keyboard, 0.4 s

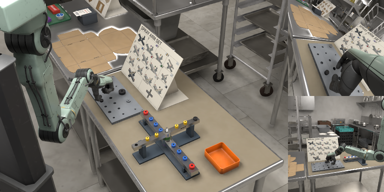R -259 1203 1527, 4 100 6, 46 -7 88, 11, tips 23 35 128, 23 78 130, 8 53 89, -14 49 79. Base. Camera 1265, -3 62 78, 100 4 0

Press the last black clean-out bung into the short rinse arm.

> a5 f3 w2 x1
